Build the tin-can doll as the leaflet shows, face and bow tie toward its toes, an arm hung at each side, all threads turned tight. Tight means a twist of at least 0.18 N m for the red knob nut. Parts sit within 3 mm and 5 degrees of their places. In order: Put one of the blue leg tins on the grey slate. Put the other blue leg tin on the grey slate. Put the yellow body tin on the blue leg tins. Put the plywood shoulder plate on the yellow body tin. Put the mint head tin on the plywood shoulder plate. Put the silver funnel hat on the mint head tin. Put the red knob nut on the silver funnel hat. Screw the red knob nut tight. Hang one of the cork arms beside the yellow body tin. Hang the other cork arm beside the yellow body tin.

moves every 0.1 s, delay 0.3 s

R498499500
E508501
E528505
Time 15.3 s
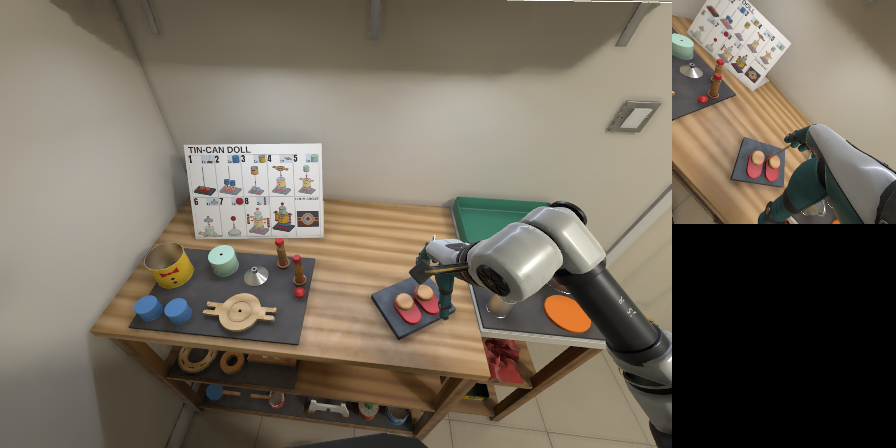C545 R546617330500600500488500599096t515488623i521606624m504606625r487607622l472604602e606601262 E493543

R499498500 E557510
E590516
E618521
E640525
E653528
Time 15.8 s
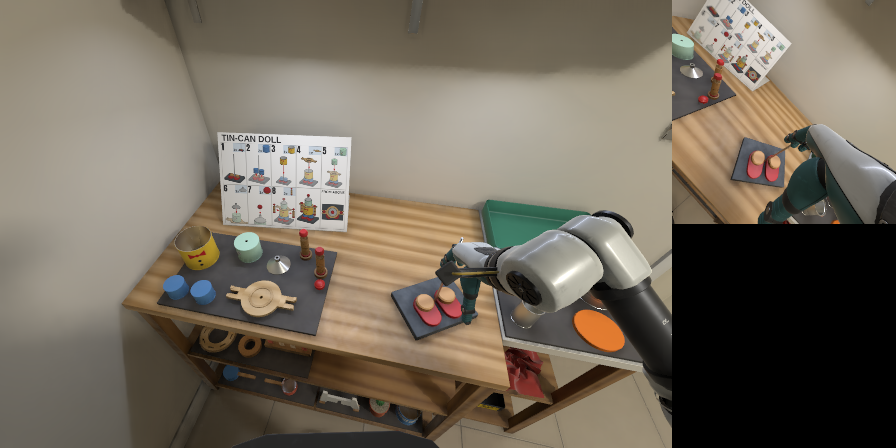C546 R566616320500600500508500600096t515488623i521606624m504606625r487607622l472604602e611600240 E505545

E657528
E650527
E635524
R499499501 E611520
E580514
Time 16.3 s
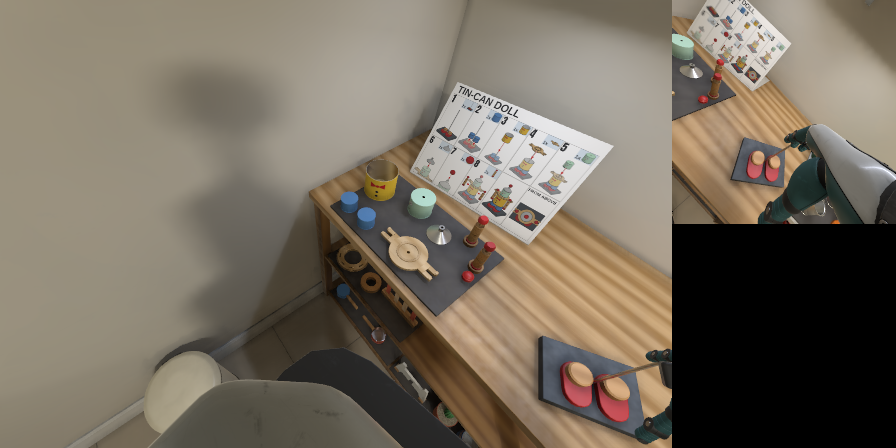C554 R611614248500600500577500563096t515488623i521606624m504606625r487607622l472604602e585598160 E550554

E547508
hold
hold
hold
hold
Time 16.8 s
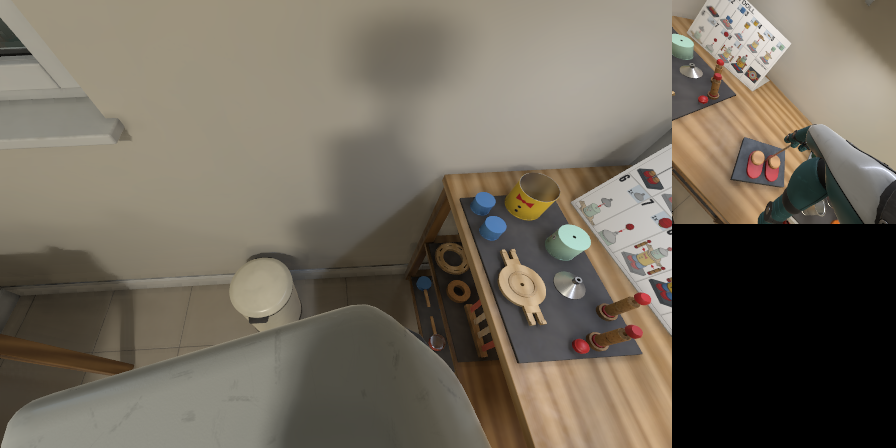C558 R608612202500600500597500526096t515488623i521606624m504606625r487607622l472604602e548596132 E575558

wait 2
B500500501
B500502507
B500505517
B499508529
B499511540
B499514551
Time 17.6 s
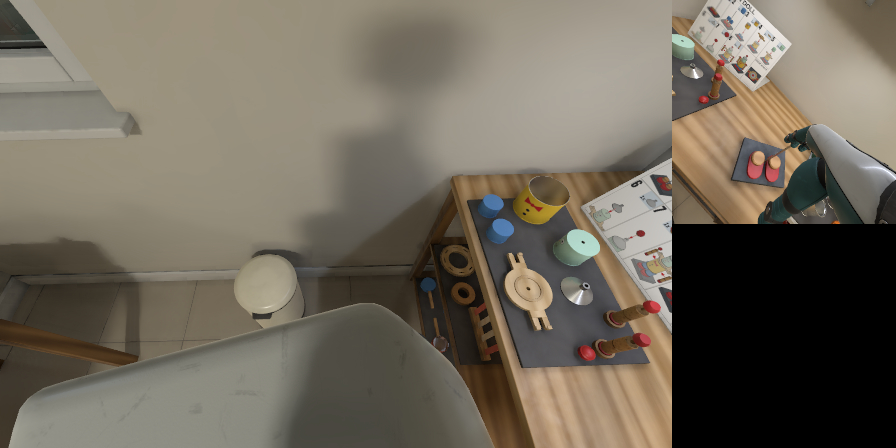C558 R607612201500600500597500525096t515488623i521606624m504606625r487607622l472604602e548596134 E575558

B499517559
B498519567
B498520572
B498521576
B498521577
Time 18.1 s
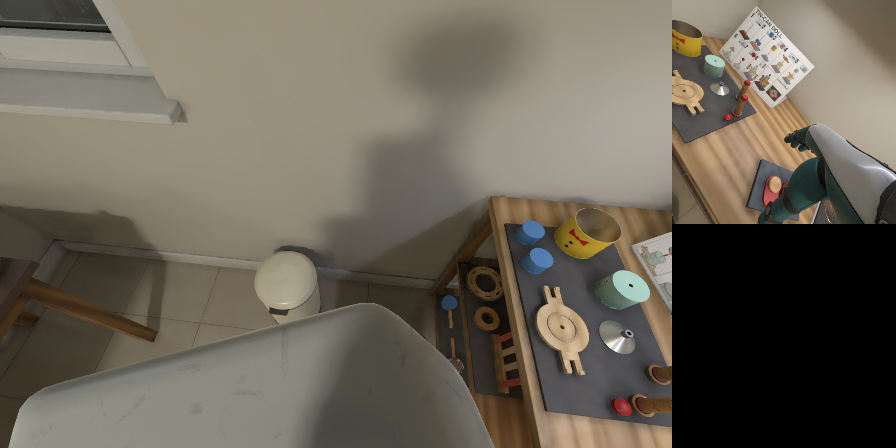C558 R607612201500600500597500525096t515488623i521606624m504606625r487607622l472604602e550597135 E575558

B497521577
B497521576
B498520574
B498519567
B498517560
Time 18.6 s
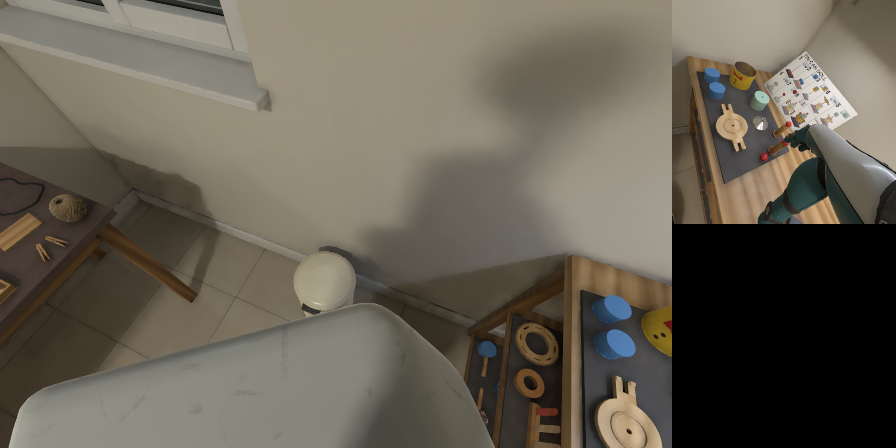C558 R607612201500600500597500525096t515488623i521606624m504606625r487607622l472604602e550596135 E575558

B499514552
B499511542
B499509531
B500506520
hold
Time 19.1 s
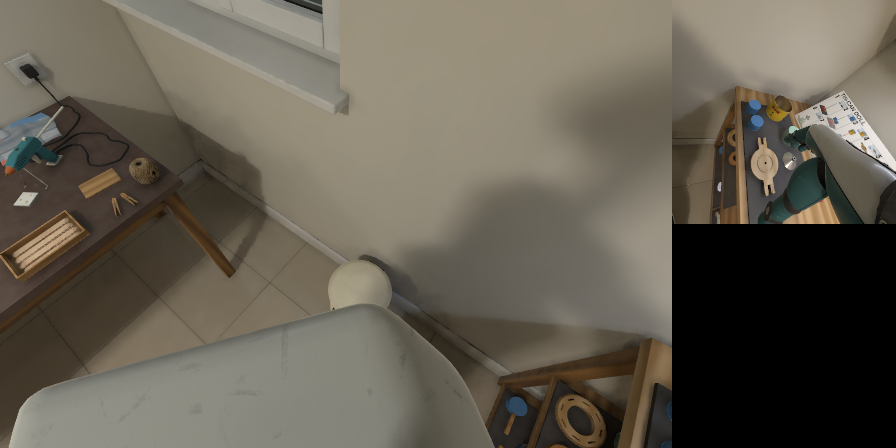C558 R607612201500600500597500525096t515488623i521606624m504606625r487607622l472604602e548596132 E575558

hold
hold
hold
hold
hold
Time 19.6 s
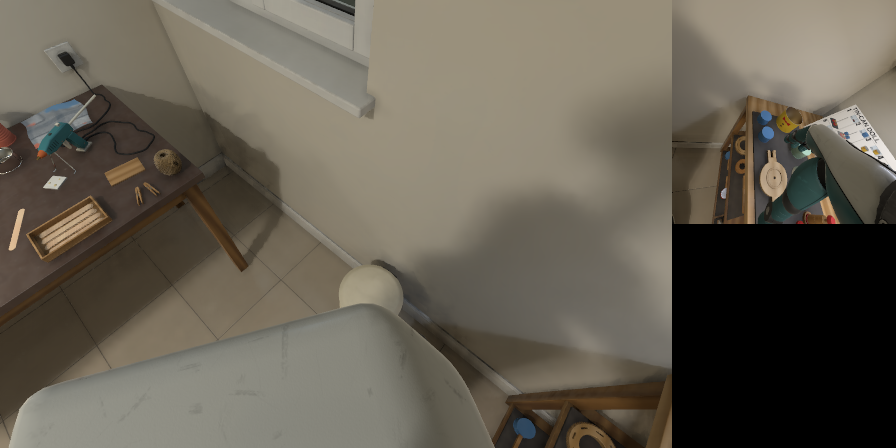C558 R607612201500600500597500525096t515488623i521606624m504606625r487607622l472604602e547596132 E575558

E495500
R500499501 E480497
E457494
E430490
E404486
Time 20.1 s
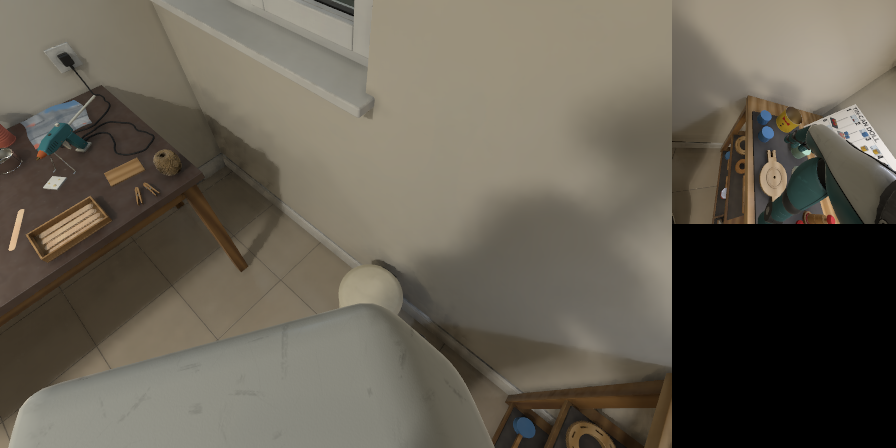C558 R608612202500600500596500526096t515488623i521606624m504606625r487607622l472604602e548596133 E574558

E381482
E360479
E344476
E332474
E327474
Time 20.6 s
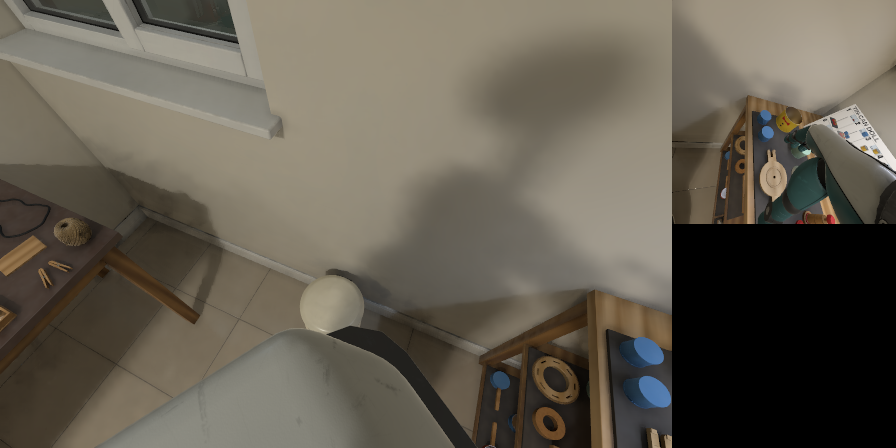C555 R610614251500600500575500566096t515488623i521606624m504606625r487607622l472604602e587597163 E548554

E326474
E332475
E342476
E357478
E377481
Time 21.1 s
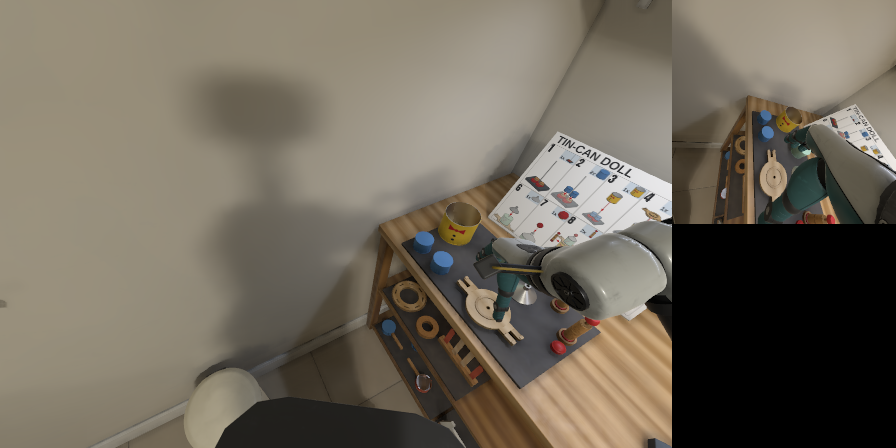C547 R551616329500600500493500600096t515488623i521606624m504606625r487607622l472604602e608600257 E496546

E400485
E427489
E456494
hold
hold
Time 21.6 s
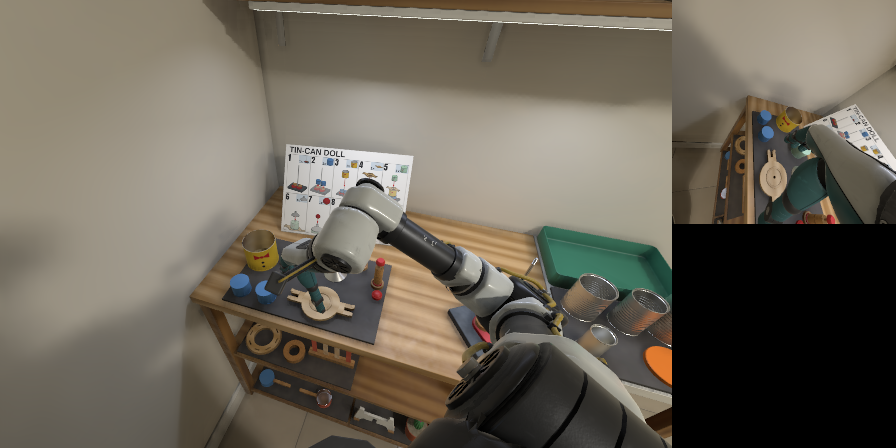C541 R474618337500600500430500571096t515488623i521606624m504606625r487607622l472604602e564602319 E455540

hold
hold
hold
hold
hold
hold
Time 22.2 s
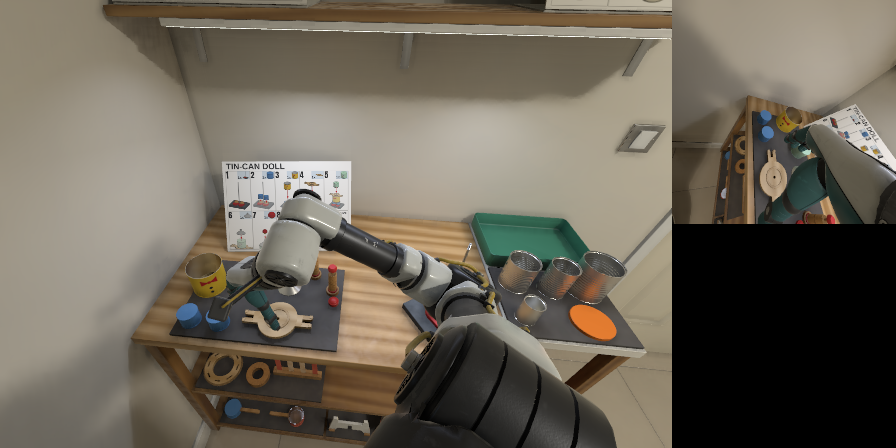C540 R463619333500600500423500563096t515488623i521606624m504606625r487607622l472604602e554603325 E449539

Ri501500500m501500500r500484501l500495502
Ri502500500r500456492l502471507
Rm502500500r502437465l506442492
Ri502500500r503451448l507440464
Rr503476456l505465455
Rr501496478l501492466
Rl500501488
Rt500503501i500496501m500496500r500501496l501500494
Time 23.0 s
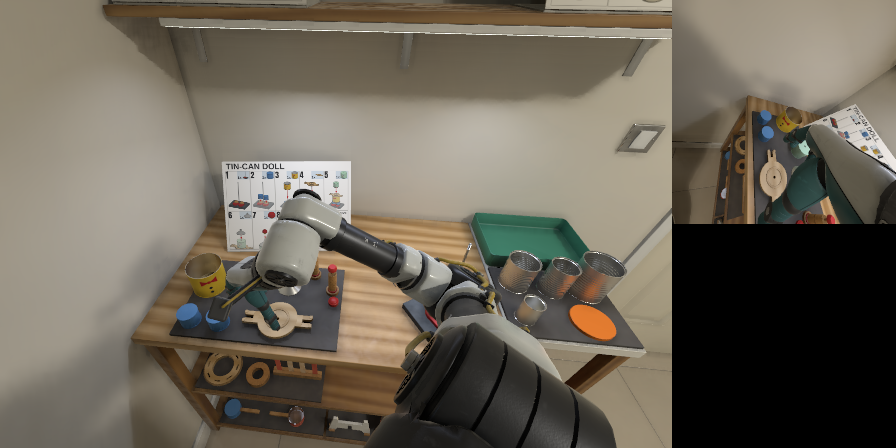C540 R463619333500600500423500563096t515488623i524605624m506606625r490540575l479538575e554603325 E449539

R494504504498502501500t500512501i500485501m500488500
R488511511496504503500m500488500l500500497
R479521521492507507500t500513500i500489500m500488500
R471531530490510510500t500506501i500499500m500497500r500500499
R465539536489512512500t500503500i500499500m500498500
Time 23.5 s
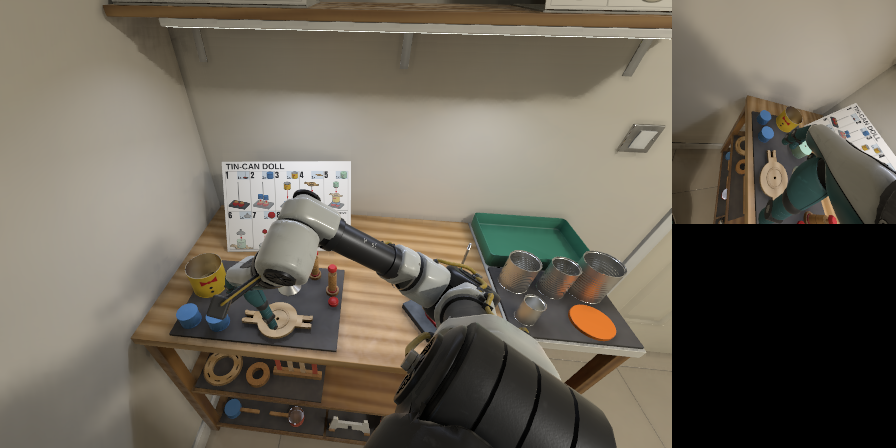C540 R460621335498600497424500565082t515497625i524592626m506597625r490540567l479539560e552605324 E449539

R461544538489514513500t500508500i500496500m500497500
R461544537490515514500t500517499i499491500m500492499r500500497l500500498
R462544536491515514500t500500499i500500499m500498500r499500500l501500500
R465541531492514513500t500495500i500503500r500500501
R469535526494513512500l500500501
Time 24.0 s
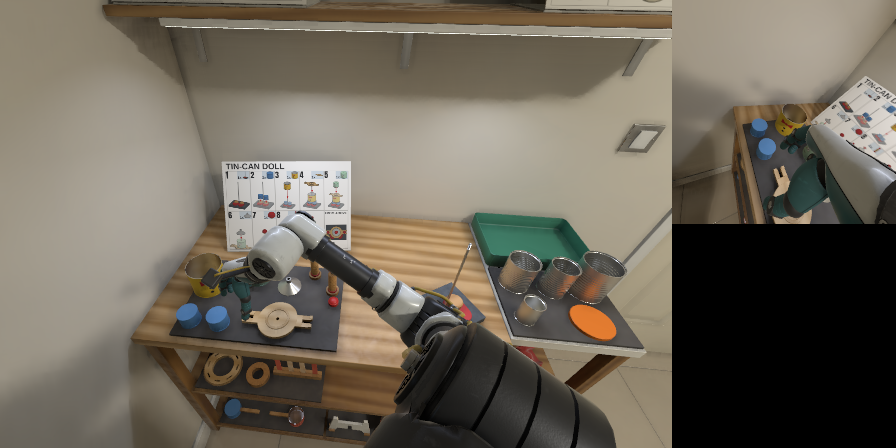C540 R443640352476595481439501579063t515510625i524586626m506589625r490540565l479539559e541617315 E449539

R477525518496511509500r500500501
R485516512498508506500
R492508506t500499500
R497502501500502502500
hold
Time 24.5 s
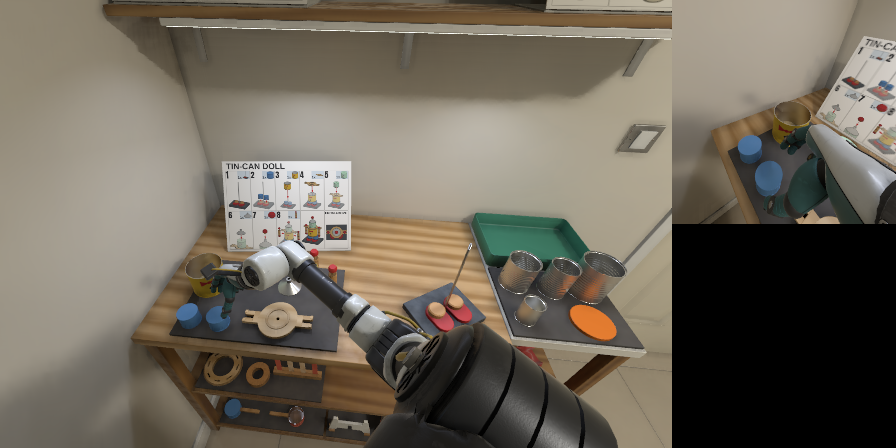C540 R429656364457587478456501590070t515505625i524589626m506590625r490540566l478539559e528623310 E449539

R500498499
hold
hold
hold
hold
hold
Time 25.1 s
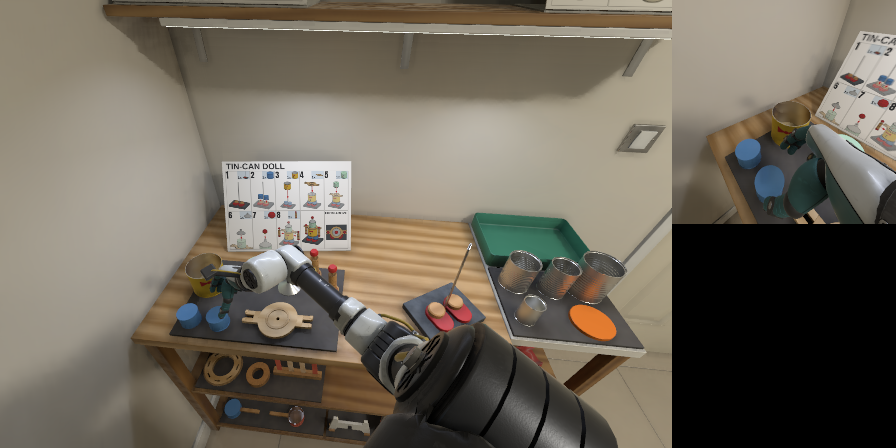C540 R428657365455586478457500590070t515504625i524589626m506590625r490540566l478539559e527623310 E449539

hold
hold
R500497498
R500496498
R500497498
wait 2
R498508496
R496518493501500500500
R494526492
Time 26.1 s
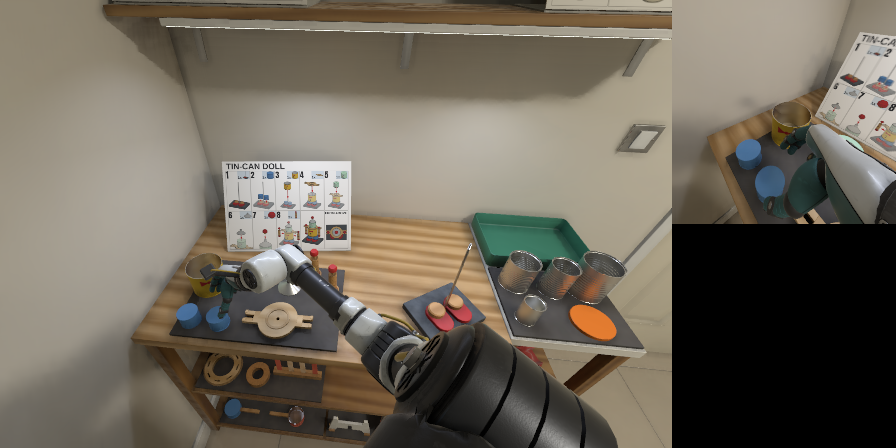C540 R428657364455586478457500590070t515504625i524589626m506590625r490540566l478539559e527623310 E449539

R493526494
R494522496
R496515497
R498507497
hold
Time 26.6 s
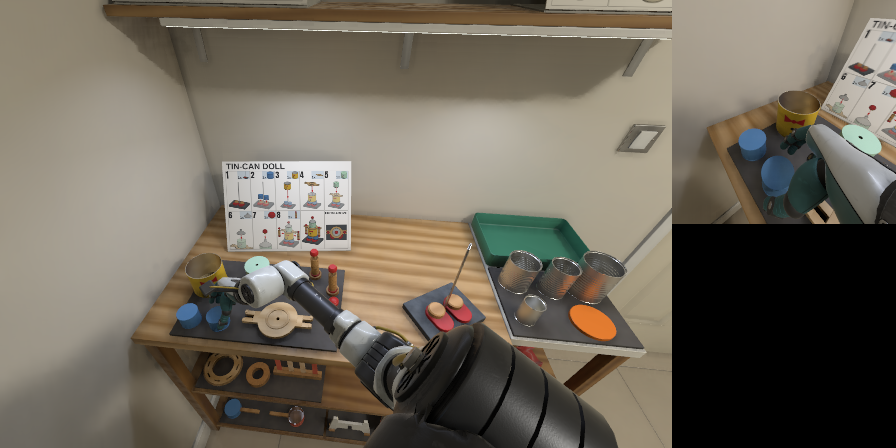C540 R425669362455587479457500590070t515504625i524589626m506590625r490540566l478539559e524626305 E449539

hold
hold
Rt500505500i500496500m500495500
hold
Ri500496500m500495500
Rt500504500i500496500m500495500
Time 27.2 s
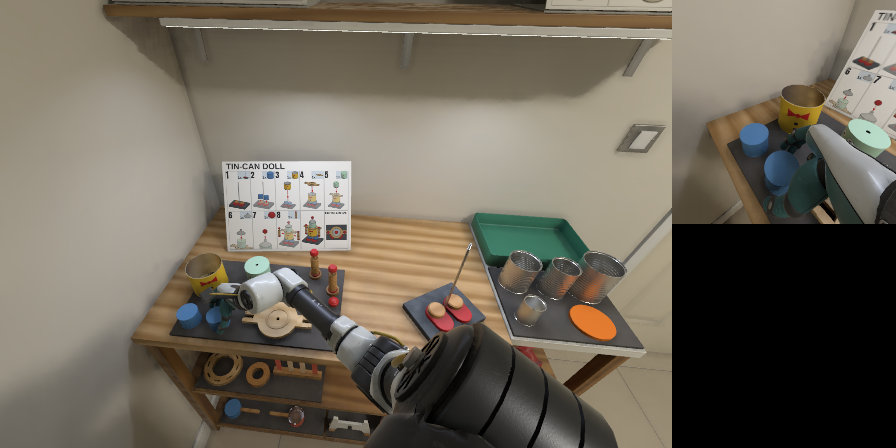C540 R425671362455587479457500590069t515505625i524589626m506589625r490540566l478539559e523626304 E449539

Rt500504500i500495500m500495500
Rt500504500m500495500
Rt500504500i500495500m500495500
Rt500504500i500495500m500495500
Rt500504500i500495500m500495500
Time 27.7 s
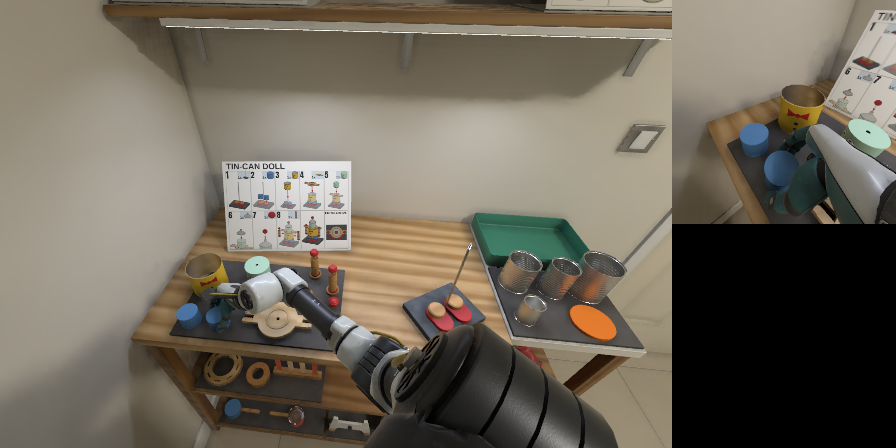C540 R425671362455587479457500590054t515512625i524581626m506581625r490540566l478539559e523626304 E449539

Rt500499500i500495500m501500500
R500498499i500495500
Rt500510499m500495499r500500499l501500499
Rt501523496i499492498m499489497r500500497l501500497
Rt502532493i499488497m499485496
Ri499487497r500500497
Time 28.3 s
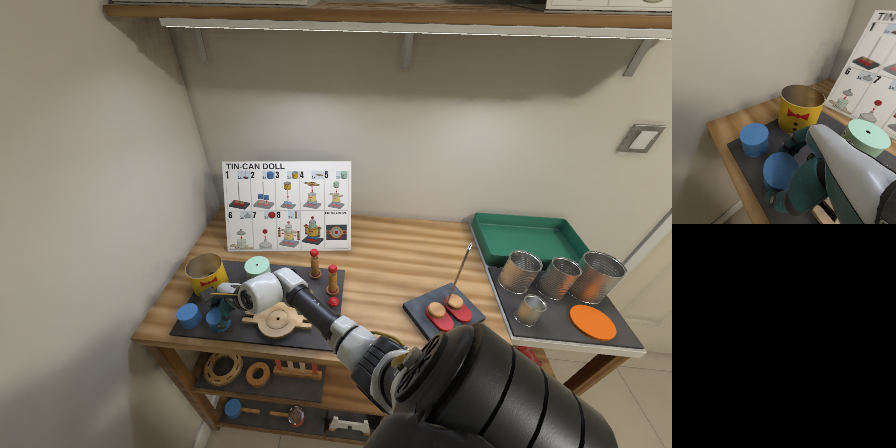C540 R425671362455587479457500590049t515512625i524575626m507577625r490540566l479539559e523626304 E449539

Rt502530493i498485497m500484496r500500497l501500497
Ri498485497
Rr500500497
Rr500500497l500500498
R500497499
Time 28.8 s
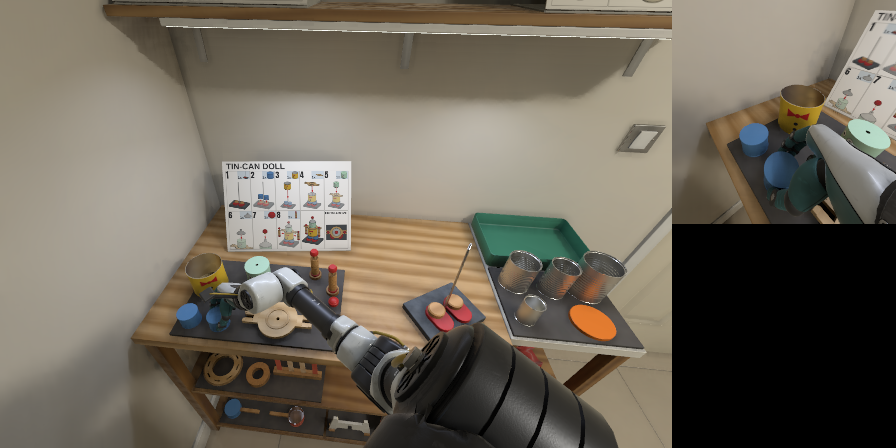C540 R425671362455587479457500590045t515515624i524575625m506576625r490540561l479539555e523626304 E449539

R500488499
R502479499499501500500r500501498l500501499
R512472501496504500500
R526471502491508500500
R545476503485515500500r500501499l500501499
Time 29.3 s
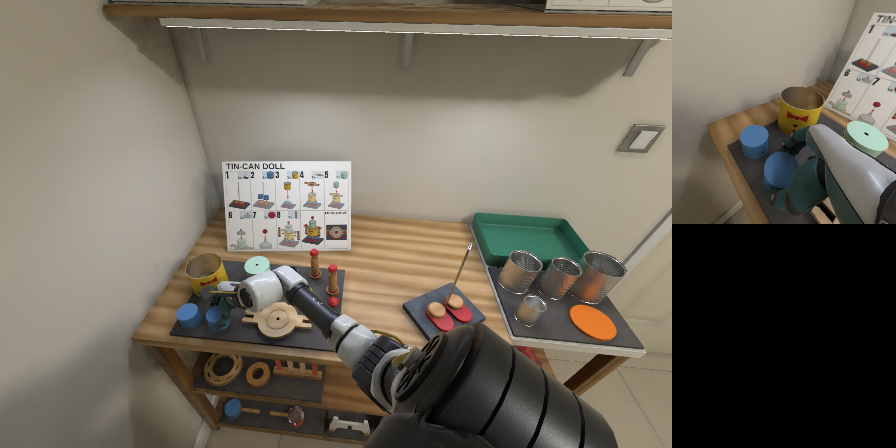C540 R425667362455587479458500591045t515515624i524575625m506576625r490540558l479539553e524626305 E449539

R559483502480520499500
R566489500478524496500
R567492499477525493500r499501499l500501499
R567494498479527490500
R567496499480529487500
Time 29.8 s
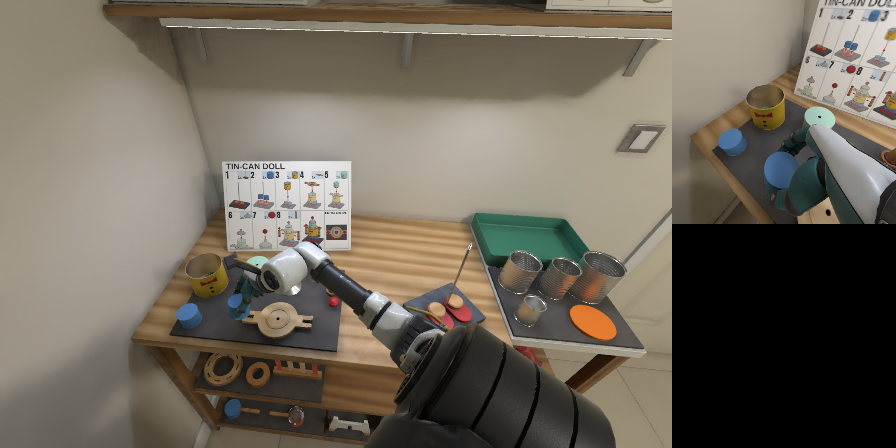C540 R447657363449581470484525595045t515515624i524575625m506576625r490541557l478541552e545618313 E449539

R566498500483531485500
R566499501485533483500
R566498502488535482500
R565497503491536482500
R562496504494537482500
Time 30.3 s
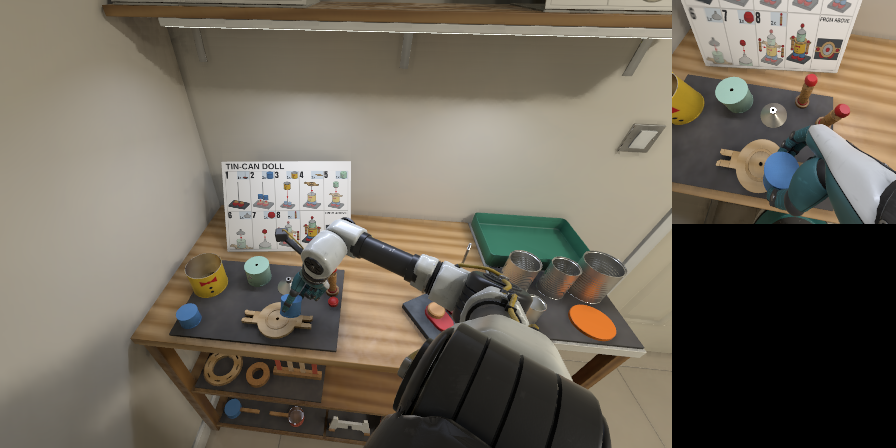C540 R481656363450582472539551577045t515515624i524575625m506576625r490542556l478542551e566597322 E449539

R560496505496539481500
R558495505499539481500
R555495504501539481500
R554495504504539481500
R554496503506540482500
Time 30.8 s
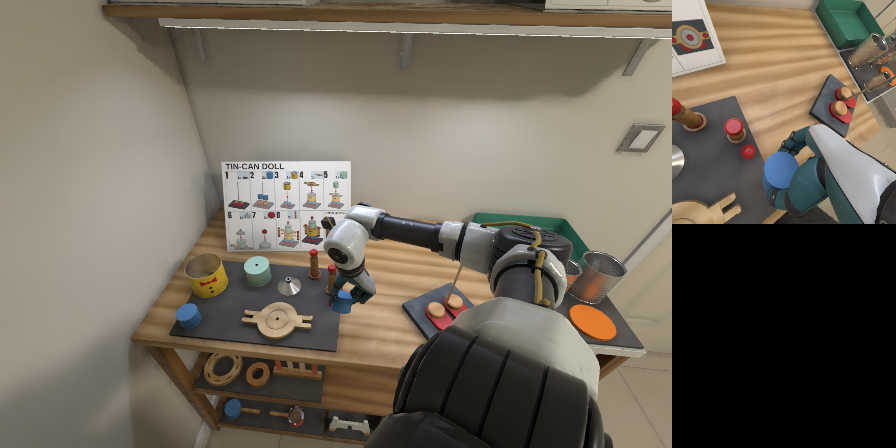C540 R512655366465593492589536528045t515515624i524575625m506576625r490542556l478542551e573578327 E449539

R553496502508539482500
R552497501509538482500
R550499499511537482500
R550501498513537483500
R547502496514534484500
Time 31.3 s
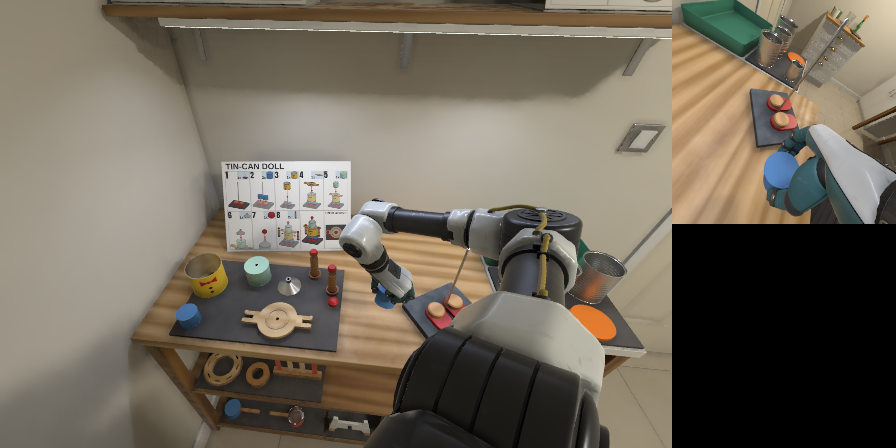C540 R540654368498599517594508466045t515515624i524575625m506576625r490542556l478542551e575573328 E449539

R542502496513529485500
R532501495511522488500
R521500496508514492500
R510499498504507496500
R503498499
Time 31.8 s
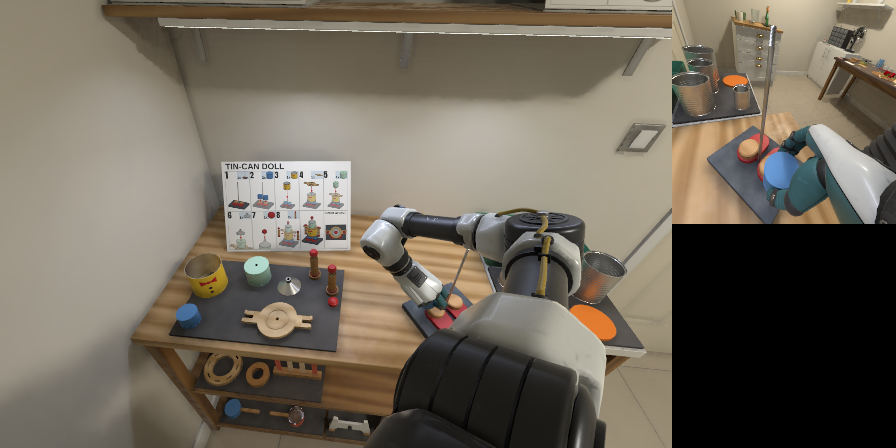C540 R564655367536589528563500422045t515515624i524575625m506576625r490542556l478542551e576574326 E449539

hold
hold
hold
hold
hold
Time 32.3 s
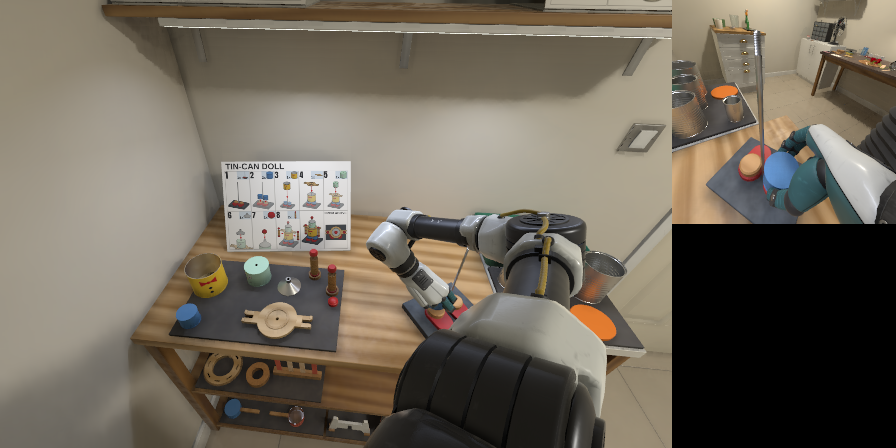C540 R567655367541587529558500419045t515515624i524575625m506576625r490542556l478542551e576574326 E449539

hold
R498499500
hold
R499498499
hold
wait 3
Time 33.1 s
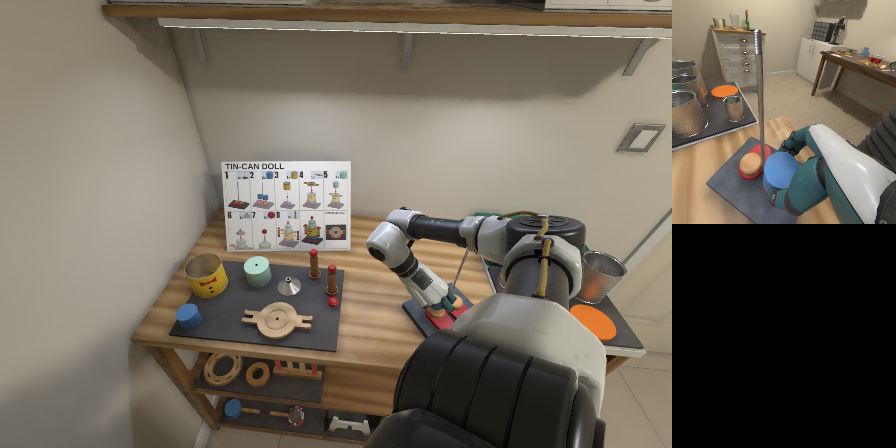C540 R567655367540587529558500419045t515515624i524575625m506576625r490542556l478542551e576575326 E449539

hold
R504501498500500499500
R508504497
R507509497
R503512498
R500514498499500500500
R499514499
R499512500
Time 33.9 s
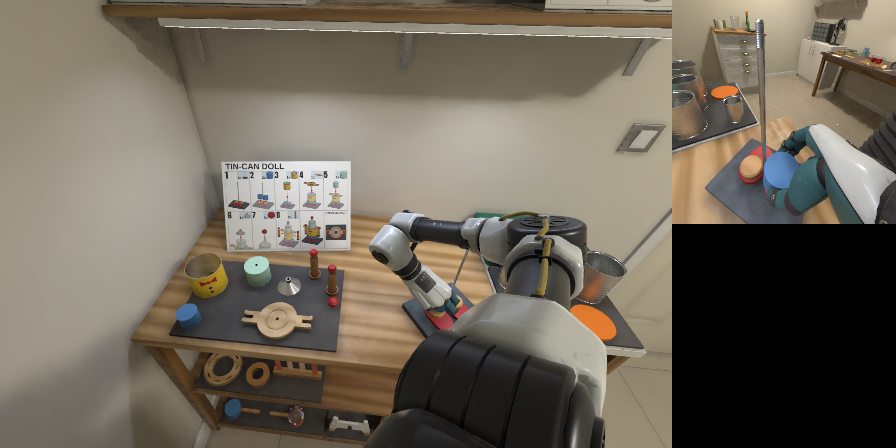C540 R569658366541586529558500419045t515515624i524575625m506576625r490542556l478542551e576577325 E449539

R499509499
R500504499
R499501499
Rt501530493m501485495r500501500
hold
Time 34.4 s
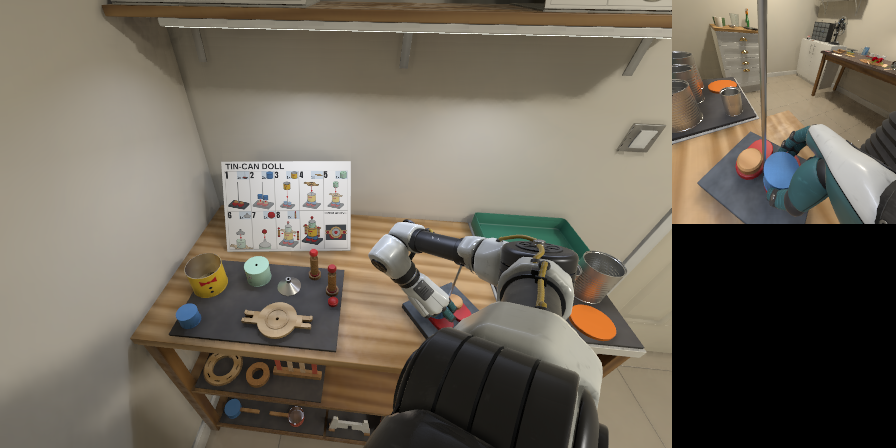C540 R569665366541587528558499418045t515515624i524575625m506576625r490542556l478542551e575585322 E449539

hold
Rt500516498i499493499m499492498
Rt501500500i499500500m499500500r500499500
Rt500498500i500502500m499502500
Rt500496500i500504500m500504500
